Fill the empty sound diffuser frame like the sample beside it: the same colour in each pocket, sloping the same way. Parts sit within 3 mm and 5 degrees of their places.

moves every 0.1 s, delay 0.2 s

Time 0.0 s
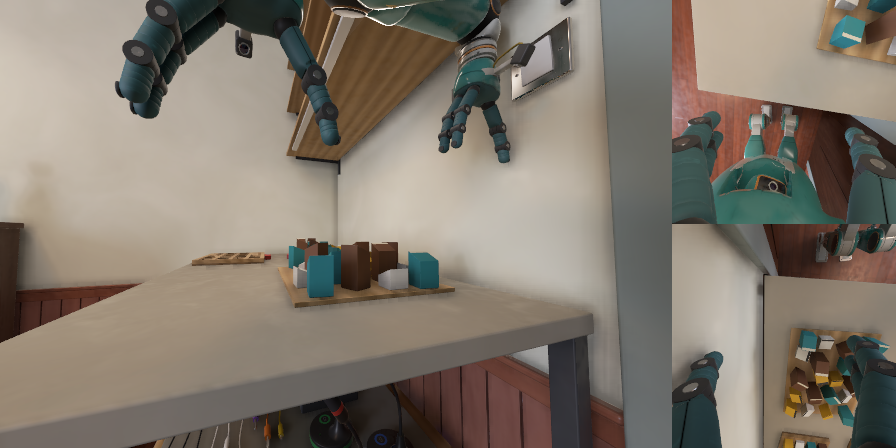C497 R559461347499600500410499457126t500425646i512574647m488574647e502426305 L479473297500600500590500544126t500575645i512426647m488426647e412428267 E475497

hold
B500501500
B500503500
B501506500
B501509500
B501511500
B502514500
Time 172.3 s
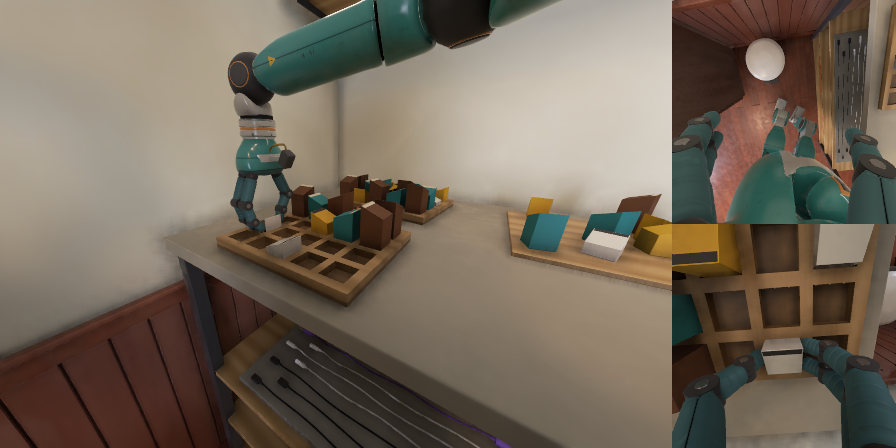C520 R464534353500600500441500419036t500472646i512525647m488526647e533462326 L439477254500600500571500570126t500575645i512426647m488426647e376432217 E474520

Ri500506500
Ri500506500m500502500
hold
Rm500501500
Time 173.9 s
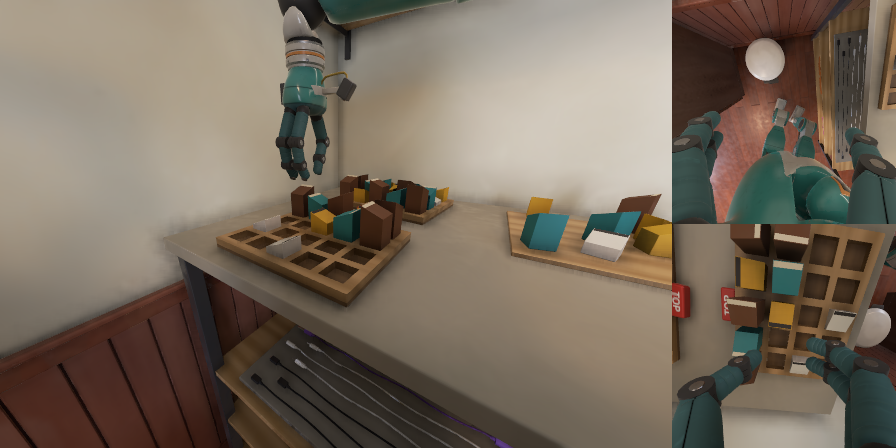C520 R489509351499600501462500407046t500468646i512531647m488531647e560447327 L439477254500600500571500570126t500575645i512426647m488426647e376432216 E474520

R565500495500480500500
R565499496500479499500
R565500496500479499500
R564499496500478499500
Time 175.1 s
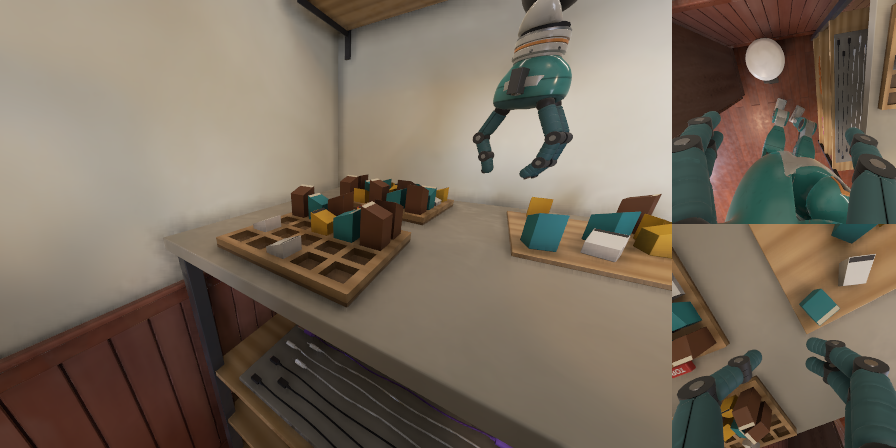C520 R572508346500600500552500415046t500468646i512531647m488531647e619442288 L439477254500600500571500570126t500575645i512426647m488426647e376432216 E474520

R566499495500479499500
R565500495500480499500
R565501495500481499500
R565503496500481499500e505503486
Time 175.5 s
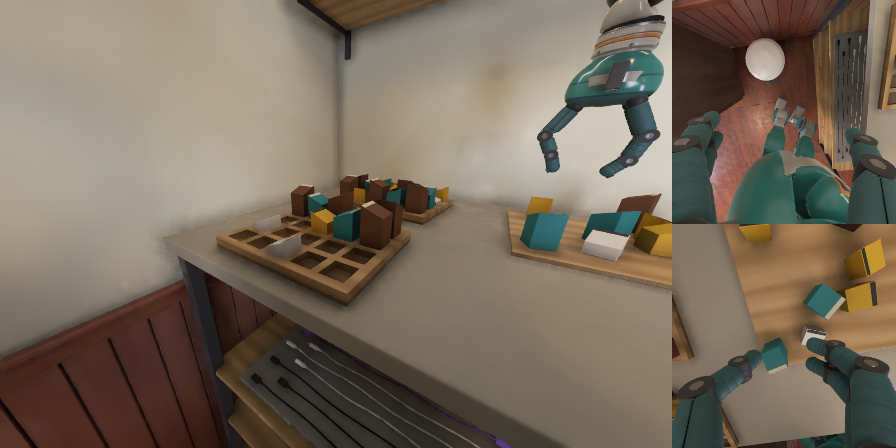C520 R600507344499600500576500435046t500468646i512531647m488531647e626442274 L439477254500600500571500570126t500575645i512426647m488426647e376432217 E474520

R560506496500483499500
R550511496500486499500
R537514497500489499500
R522515499500493500500
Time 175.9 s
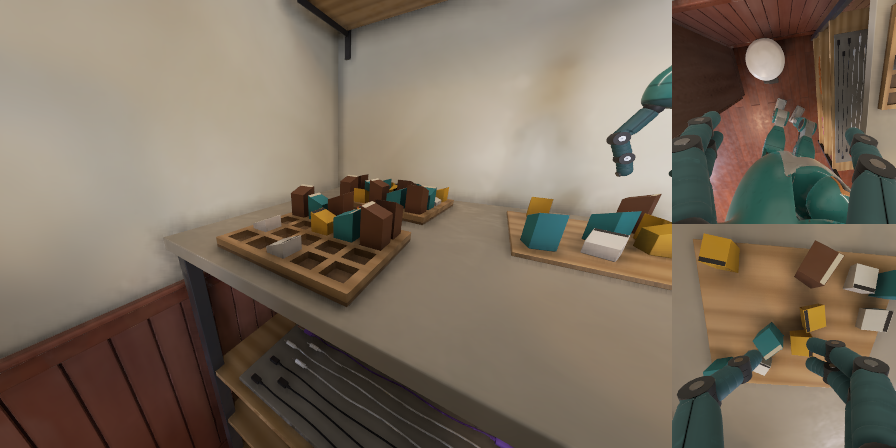C520 R627509342500600500590500457046t500468646i512531647m488531647e628442268 L439477254500600500571500570126t500575645i512426647m488426647e376432217 E474520

R510512500
R503506500500499499500
hold
hold
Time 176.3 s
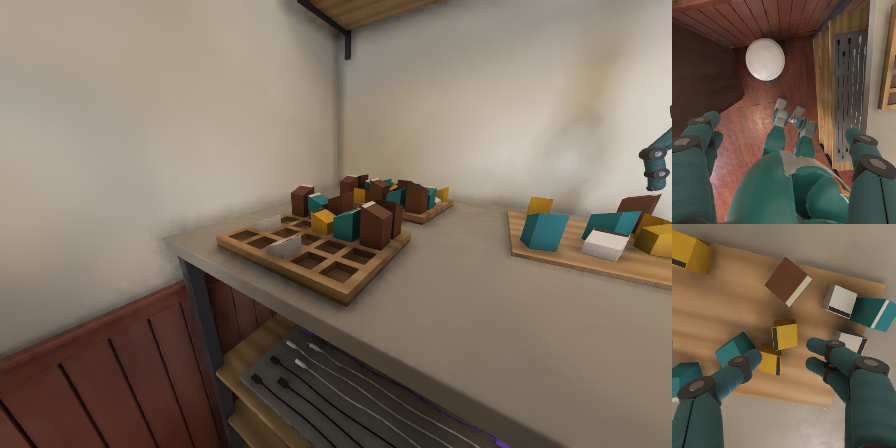C520 R638515341499600499594500467046t500468646i512531647m488531647e628443269 L439477254500600500571500570126t500575645i512426647m488426647e376432217 E474520

R499511500500499500500
R499523499500498500500
R500528499
R501526500500499500500e499504506
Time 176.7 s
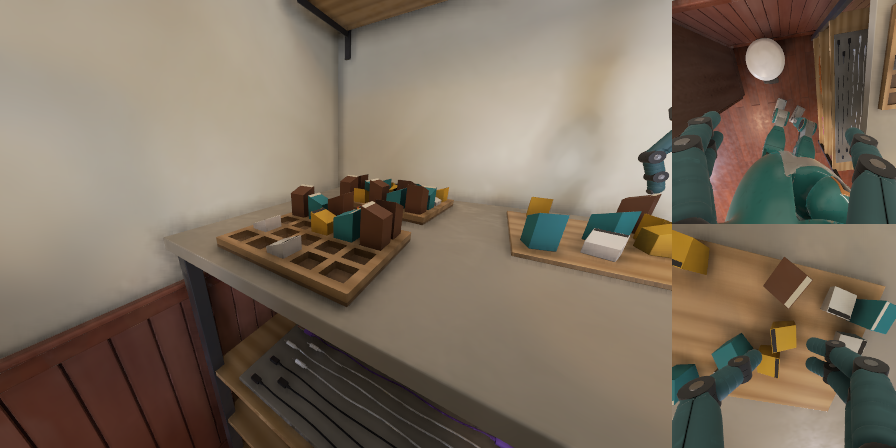C520 R638517341500600500595500468046t500468646i512531647m488531647e628443269 L439477254500600500571500570126t500575645i512426647m488426647e376432217 E474520

R500523500e500507506
R500519500e499504506
R500514500e499501505
R500510500
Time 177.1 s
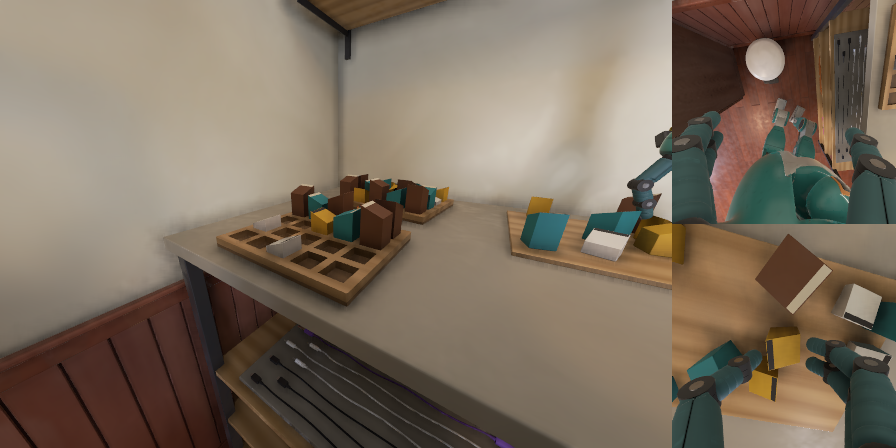C520 R638528341500600499595500470046t500468646i512531647m488531647e627444272 L439477254500600500571500570126t500575645i512426647m488426647e376432217 E474520

hold
R500502500
hold
hold
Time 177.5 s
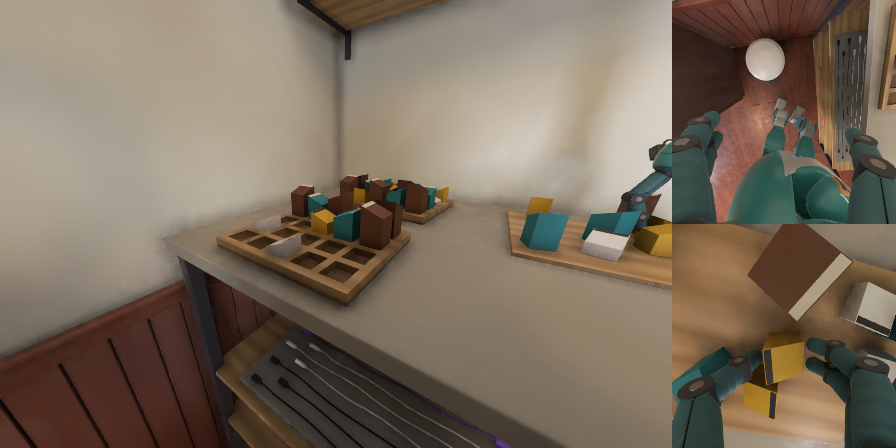C520 R638532341500600499595500470046t500468646i512531647m488531647e627445273 L439477254500600500571500570126t500575645i512426647m488426647e376432217 E474520

Rt500504500i500496500m500496500
Rt500505500i500495500m500495500
Rt500505500i500495500m500495500
Rt500505500i500495500m500495500
Rt500505500i500495500m500495500
Rt500501500i500499500m500499500
